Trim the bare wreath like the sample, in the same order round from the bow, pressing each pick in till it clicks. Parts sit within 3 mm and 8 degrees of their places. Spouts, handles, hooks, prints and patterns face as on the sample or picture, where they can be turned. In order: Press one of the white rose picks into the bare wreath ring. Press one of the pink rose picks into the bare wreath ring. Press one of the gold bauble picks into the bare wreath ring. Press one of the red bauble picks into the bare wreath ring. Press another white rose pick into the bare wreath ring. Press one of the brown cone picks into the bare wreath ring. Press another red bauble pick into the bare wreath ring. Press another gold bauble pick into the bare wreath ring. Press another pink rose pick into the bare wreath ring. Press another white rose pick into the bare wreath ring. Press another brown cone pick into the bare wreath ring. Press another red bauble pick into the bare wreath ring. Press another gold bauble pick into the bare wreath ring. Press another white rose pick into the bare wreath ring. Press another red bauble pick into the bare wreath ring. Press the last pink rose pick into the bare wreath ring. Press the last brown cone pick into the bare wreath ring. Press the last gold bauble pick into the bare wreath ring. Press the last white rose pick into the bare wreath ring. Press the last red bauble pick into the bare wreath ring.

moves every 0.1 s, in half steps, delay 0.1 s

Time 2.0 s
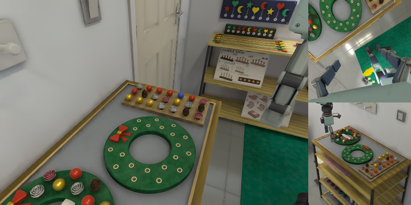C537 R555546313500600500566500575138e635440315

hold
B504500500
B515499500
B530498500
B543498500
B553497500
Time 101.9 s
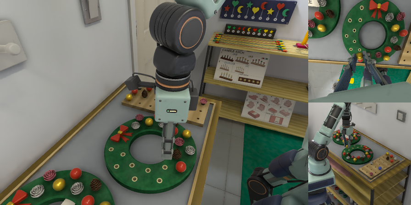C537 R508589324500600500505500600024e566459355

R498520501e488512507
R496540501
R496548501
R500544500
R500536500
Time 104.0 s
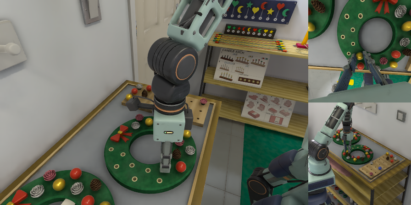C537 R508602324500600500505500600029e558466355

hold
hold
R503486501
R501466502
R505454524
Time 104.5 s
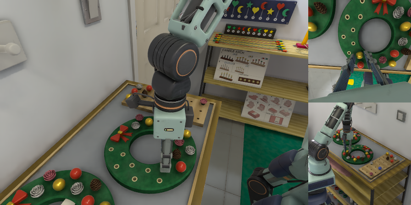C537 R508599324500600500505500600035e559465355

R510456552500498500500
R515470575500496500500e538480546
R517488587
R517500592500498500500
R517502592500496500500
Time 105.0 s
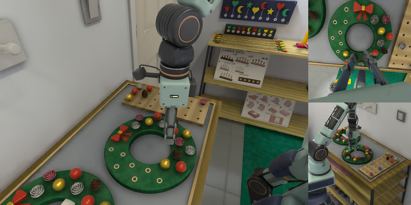C537 R511591341500600500503500600035e569459363

R517500592
R517502592501496497500
R517502592
R517502594500498500500
R519504591500496500500
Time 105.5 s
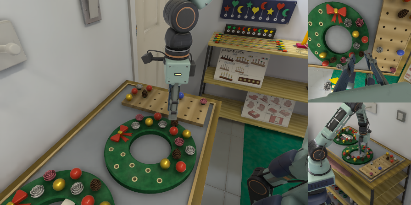C537 R516592366500600500500500600035e576459375

R517504587e526512542
R514506572502498499500e521512535
R510504552503496501500
R504502528
R502502510500500500500
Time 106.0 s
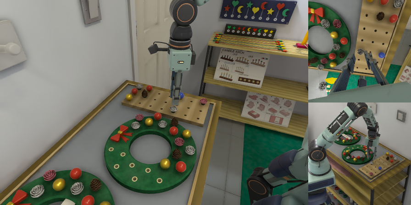C537 R519593386500600500496500600035e583461385

hold
hold
R500520496
R500540494
R499548496
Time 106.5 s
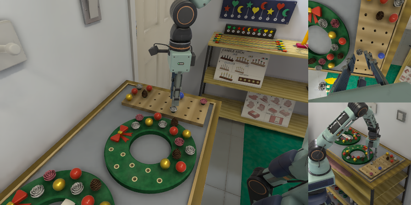C537 R519596386500600500497500600035e582462386

R500542500
R500528500
R500516500
R500506500
R500502500
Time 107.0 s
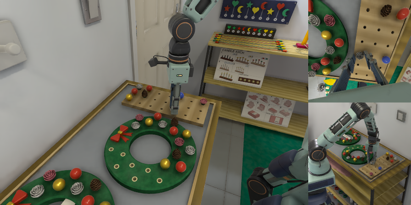C537 R519604385500600500497500600035e577467387

hold
R500500500500500500482
hold
hold
hold
hold
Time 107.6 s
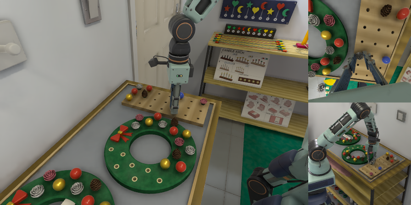C537 R519604385500600500497500600027e577467387

hold
R500496500
R500480500
R499460498500498500500
R498440488500494500500
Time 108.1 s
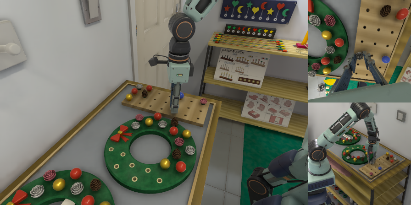C537 R519602385500600500497500600026e578466387

R493430470500488500500
R487448441499484498500
R482476415499484498500
R477494404500486500500e474496469
R478498399500486500500
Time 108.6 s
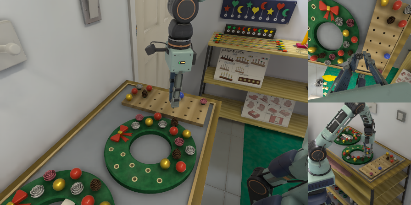C537 R517589373500600500486500599026e581459380

R479500401500484500500
R478500399498484501500
R479500401498484501500
R479500403498484501500
R479500401500486500500
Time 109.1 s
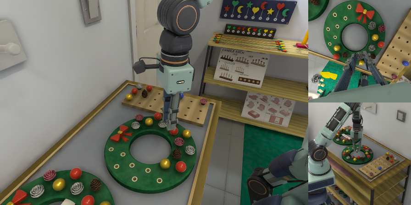C537 R511589346500600500472500596026e572459370

R477500402500486500500
R478500406498484501500e464518466
R481500413498484501500e467520469
R485500431498484501500e475516473
R491500452500486500500e482512481
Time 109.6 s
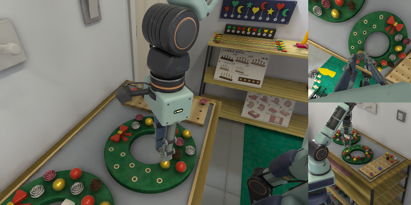C537 R505589321500600500458500591026e562463359

R494500477
R497500492498498501500
R500500500
hold
hold
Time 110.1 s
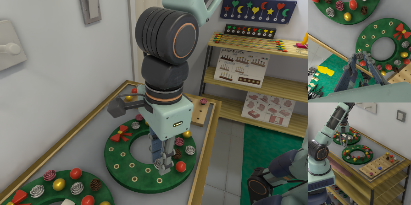C537 R504589314500600499452501588026e560465357

hold
R500520500
R500542500502500499500
R500550500
R500546500
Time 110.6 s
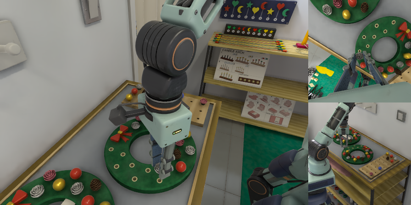C537 R504595314501600500452500588026e558467356

R500536500
R500528500
R500524500
R500522500
R500524500
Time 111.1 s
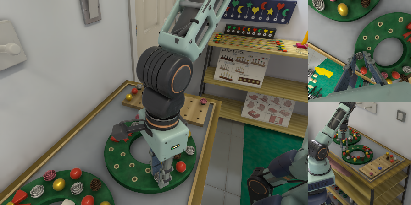C537 R504603314500600500453500588026e553472355

R501530502
R501532502
hold
hold
R500512500
R500496500
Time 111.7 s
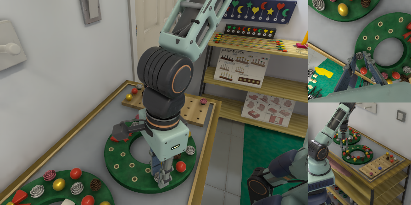C537 R504603314500600500452500588026e553473355

R502494499
R502492499
hold
hold
R500494500500500500510
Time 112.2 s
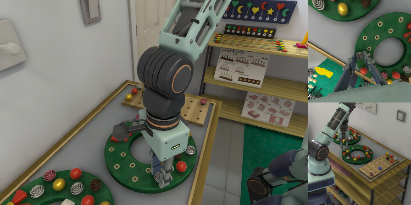C537 R504603314500600500452500588026e554472355

R500494500500500500509
hold
R500500500
R500498500
R500480500
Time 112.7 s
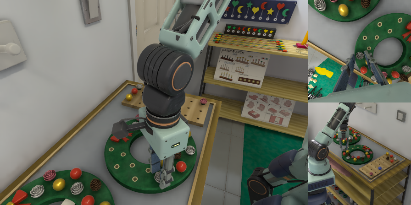C537 R504602314500600500452500588035e554471355

R500462506
R499454532500502500500e527476526
R496458563500504500500e532478541
R493474590500504500500e531488550
R491492603500504500500
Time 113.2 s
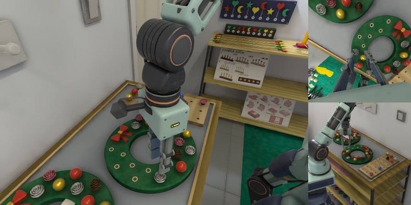C537 R504592321500600500454500589036e560466360

R492500612500504500500
R493500613500504500500
R493502613502504499500
R491502610502504499500
R491500610500504500500
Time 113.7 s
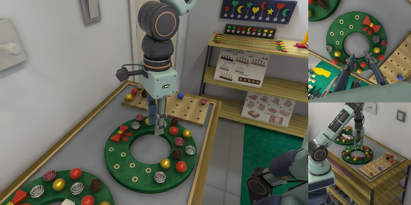C537 R501591350500600500457500590036e567467374

R493500613500504500500
R493502613502504499500e516522549
R489502610502504499500
R491502610500504500500
R492502612501506502500
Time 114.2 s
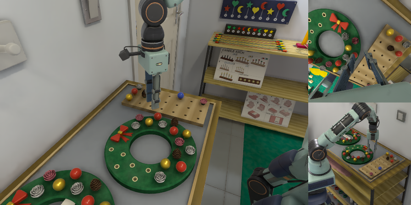C537 R499591381501600500460501592036e571472387

R492502612
R493502607502504499500
R491504603502504499500
R491504593503504501500
R495504574503504501500
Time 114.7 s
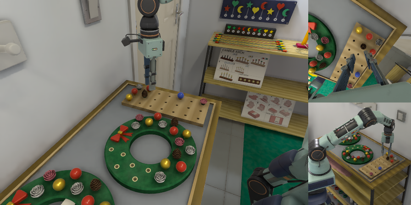C537 R496592410501600499464501593036e573482397

R498502552503504501500
R496502525
R498500507500502500500
hold
hold
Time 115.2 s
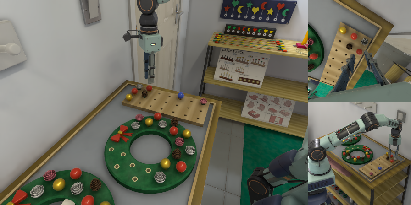C537 R495593422500600500467500594036e573487400

R499520498
R499540496
R499550498e493528509
R500542500e495526510
R500530500
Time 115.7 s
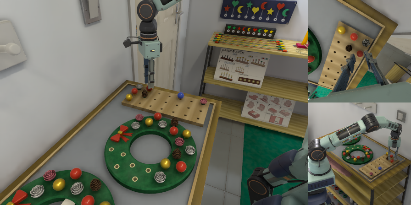C537 R495600422500600500467500594036e571490401

R500516500
R500506500
hold
R500500500500500500480
hold
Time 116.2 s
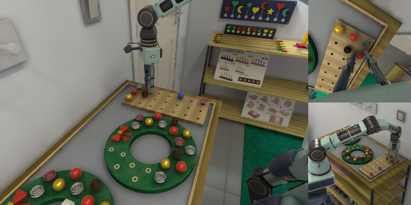C537 R495604422500600500467500594035e571493402

hold
hold
hold
hold
R500496500
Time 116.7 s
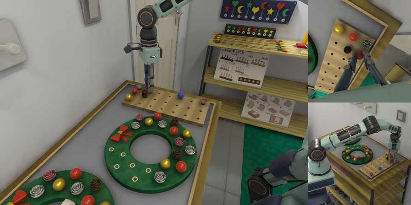C537 R495604422500600500467500594025e571493402

R500480500
R499458498
R500438487500506500500
R501430468500514500500
R500448436500518500500
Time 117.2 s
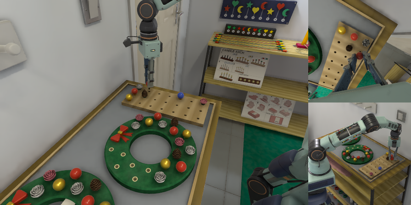C537 R495596421500600500469500595024e572488401

R500474406500518500500
R499492394499516498500
R500498391499516498500
R501500393498518501500e490470461
R501500393498518501500e490474461
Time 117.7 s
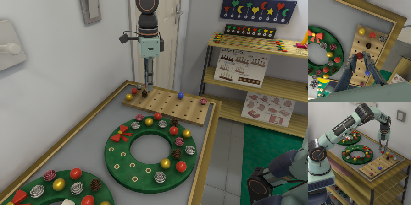C537 R495589397500600501484500599024e572475390

R500500391498518501500e484476457
R500500391499516498500e483478453
R500500391499516498500
R500500396500518500500
R501500393498518501500
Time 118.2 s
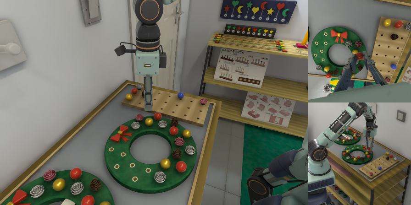C537 R496589367500600501501499600024e567468377

R500500391498516501500
R501500393498516501500
R499500394500518500500
R501500397500518500500
R500500408498516501500
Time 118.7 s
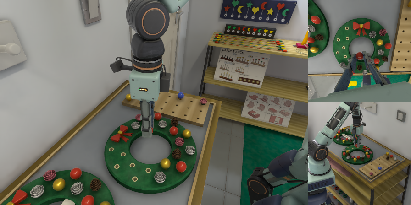C537 R496589338500600500518500598024e562465362

R500500430498516501500e488502468
R500500453500516500500e490504478
R501500474
R501500491498504501500
hold
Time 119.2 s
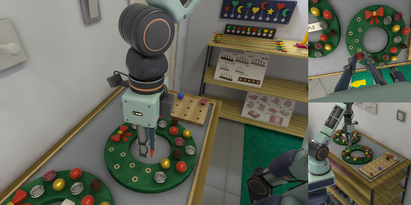C537 R497589321500600501531499595024e559465352

hold
R498520501
R499540503
R499550503
R500546500
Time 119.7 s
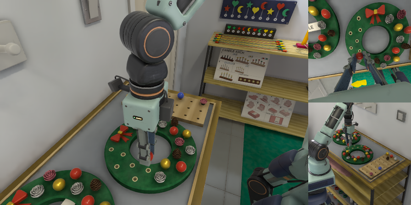C537 R497593321500600500532500595024e557467353

R502536499
R500526500
R501524502
R500526500
R500524500
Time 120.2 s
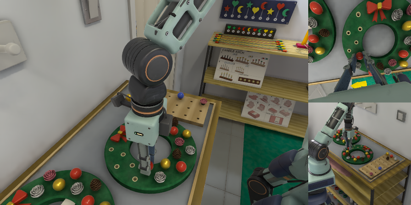C537 R497603321500600499531501595024e553472352

R498530501
R499532503
hold
hold
R498512501
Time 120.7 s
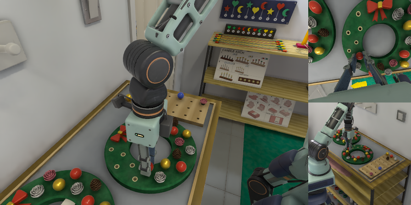C537 R497603321500600500532501595024e553472352

R498496501
R498494501
hold
hold
R500492500500498500511
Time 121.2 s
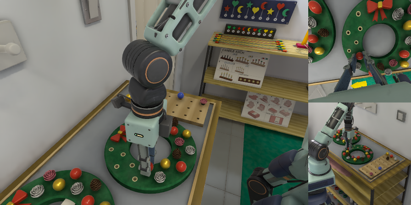C537 R497603321500600500532500595024e553472352

hold
hold
R500502500
R500492500
R500470500
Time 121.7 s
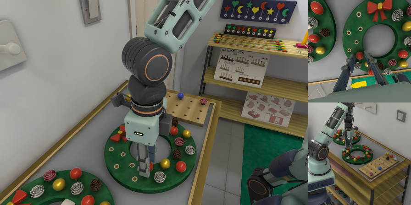C537 R497601321500600500531500595036e553471352

R509456514
R527454539
R546466562
R556484577e550464543
R561498586e549472546
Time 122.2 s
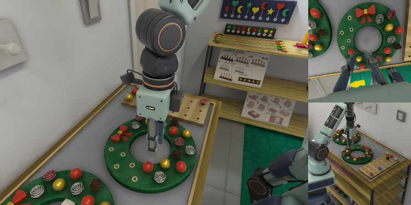C537 R503591331500600500531501595036e562463356

R564500592e549474542
R563500590e548476538
R565500589e550478537
R564502587e548482533
R565502589e548484533
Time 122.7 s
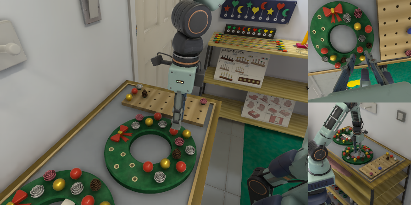C537 R520591355499600499531501595036e576455367

R563500590e548488533
R562500588e548490531
R562502588e547492530
R563502590502502499500e547496530
R562504588e546498528
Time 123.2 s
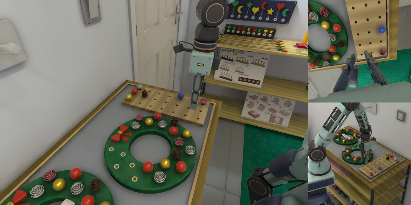C537 R537592380499600499531501595036e590452377

R557504579e541500525
R548504566e532502522
R535504549e523502517
R522502530
R509500512
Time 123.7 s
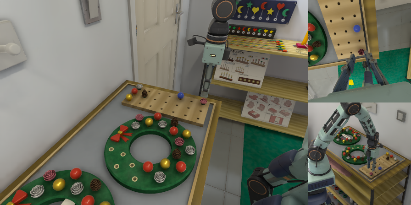C537 R550593398499600499531501595036e601452384

R501500502
hold
hold
R500520500
R500538500
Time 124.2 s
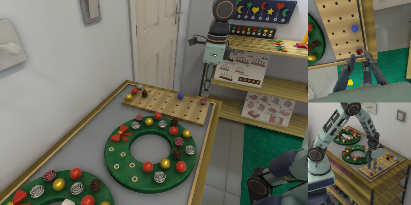C537 R551593399500600500531500595036e601452384

R499546498
R497544499
R500532500
R500516500
R501506502
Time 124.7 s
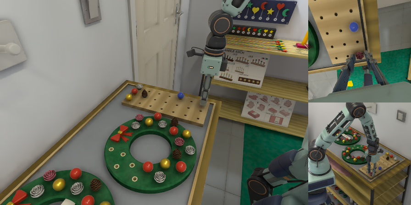C537 R551604399500600500531500595036e595458388

R500502500
hold
R500498500500500500481
hold
R500500500
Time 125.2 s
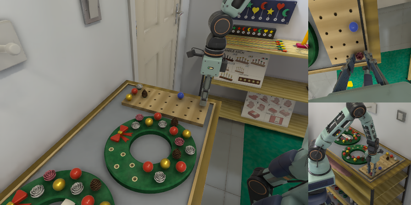C537 R551604399500600500531500595032e594458389

hold
hold
hold
R500498500
R500480500
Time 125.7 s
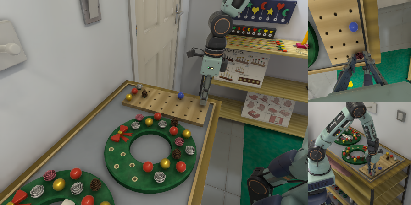C537 R551604399500600500531500595027e594458389

R499458498
R491438488500496500500
R479430472499492498500
R458448445499492498500
R442476423500492500500
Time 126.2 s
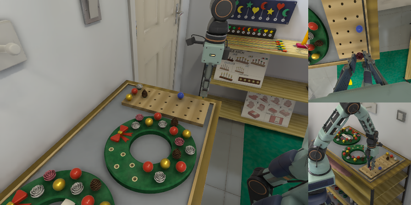C537 R547590395500600500528500596027e600451382

R432494412500490500500e456504480
R431500410500490500500
R433502412498492501500
R433502410498492501500
R432500412498492501500
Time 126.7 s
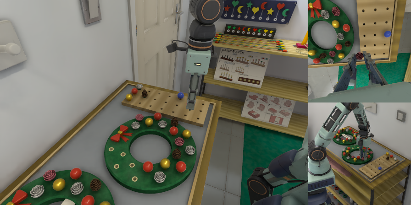C537 R530589370501600500520500598027e588452375

R432500412499492503500
R433500410501490502500
R433500412500490500500e446526475
R433500412498492501500e447530477
R432500412498492501500e447532471
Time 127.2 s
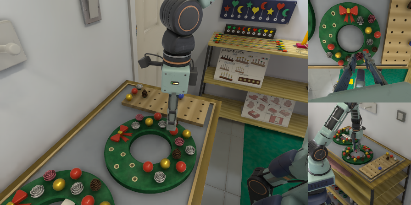C537 R509589344501600500511500599027e570459366

R433500412501492502500e448532464
R433500412501492502500
R437500416499490503500
R443500425499490503500
R455500442499492503500
